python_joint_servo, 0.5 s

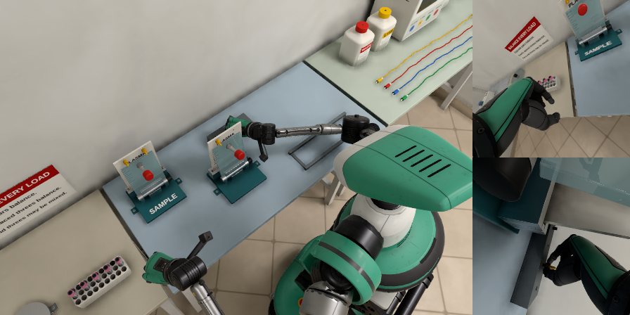R joints 60 25 -58 93 3 -63 -7, 679 -96 53, 62 -53 -57, 65 76 1, 2, tips 16 34 124, 16 58 125, 7 45 65, -10 42 58, -21 41 53. L joints 110 108 -81 121 78 -76 23, 411 487 196, -1 8 -100, -98 -21 0, 10, tips 15 -29 125, 15 -65 125, 7 -43 74, -10 -41 66, -22 -39 60. Torso joints 199. Base. Camera 79 531 1201, 36 -38 -85, -76 -65 -3
right.servo_j([1.052, 0.444, -1.015, 1.617, 0.044, -1.093, -0.121])
right.gripper.move(0.002)
right.move_thumb(0.016, 0.034, 0.124)
right.move_index(0.016, 0.058, 0.125)
right.move_middle(0.007, 0.045, 0.065)
right.move_ring(-0.010, 0.042, 0.058)
right.move_little(-0.021, 0.041, 0.053)
left.servo_j([1.928, 1.886, -1.407, 2.107, 1.359, -1.321, 0.409])
left.gripper.move(0.010)
left.move_thumb(0.015, -0.029, 0.125)
left.move_index(0.015, -0.065, 0.125)
left.move_middle(0.007, -0.043, 0.074)
left.move_ring(-0.010, -0.041, 0.066)
left.move_little(-0.022, -0.039, 0.060)
torso.move(0.199)
base.move(0.000, 0.000, 0.000)

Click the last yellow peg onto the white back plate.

right.servo_j([1.045, 0.445, -1.017, 1.620, 0.037, -1.092, -0.116])
right.gripper.move(0.000)
right.move_thumb(0.017, 0.040, 0.122)
right.move_index(0.017, 0.053, 0.123)
right.move_middle(0.007, 0.045, 0.066)
right.move_ring(-0.010, 0.042, 0.059)
right.move_little(-0.021, 0.041, 0.052)
left.move_thumb(0.015, -0.029, 0.124)
left.move_middle(0.007, -0.044, 0.074)
left.move_little(-0.021, -0.039, 0.060)
